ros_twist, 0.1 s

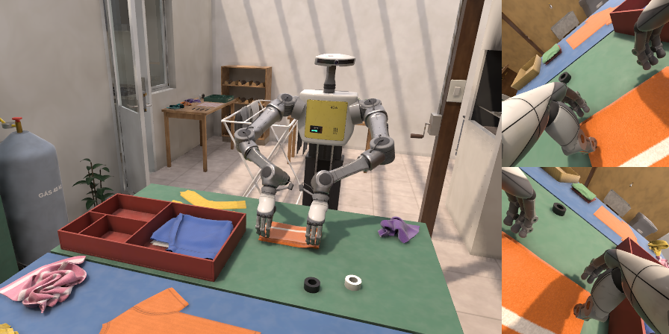R 795 -142 848, -8 0 -100, 100 0 -8, 50, tips 13 18 134, 25 84 136, 7 85 135, -11 85 131. L 793 40 848, -9 0 -100, -100 0 9, 51, tips 13 -17 134, 25 -84 136, 7 -84 136, -11 -85 132. Base. Camera 2061 149 1595, -90 -26 -34, -29 96 2

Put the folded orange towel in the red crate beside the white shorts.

right_twist: {linear: {x: -0.003, y: 0.007, z: -0.041}, angular: {x: 0.00, y: 0.00, z: 0.00}}
right_gripper: {position: 0.051}
right_thumb: {thumb_x: 0.000, thumb_y: 0.000, thumb_z: 0.000}
right_index: {index_x: 0.000, index_y: 0.000, index_z: 0.000}
right_middle: {middle_x: 0.000, middle_y: 0.000, middle_z: 0.000}
right_ring: {ring_x: 0.000, ring_y: 0.000, ring_z: 0.000}
left_twist: {linear: {x: -0.003, y: -0.006, z: -0.043}, angular: {x: 0.00, y: 0.00, z: 0.00}}
left_gripper: {position: 0.051}
left_thumb: {thumb_x: 0.000, thumb_y: 0.000, thumb_z: 0.000}
left_index: {index_x: 0.000, index_y: 0.000, index_z: 0.000}
left_middle: {middle_x: 0.000, middle_y: 0.000, middle_z: 0.000}
left_ring: {ring_x: 0.000, ring_y: 0.000, ring_z: 0.000}
cmd_vel: {linear: {x: 0.000, y: 0.000}, angular: {z: 0.00}}
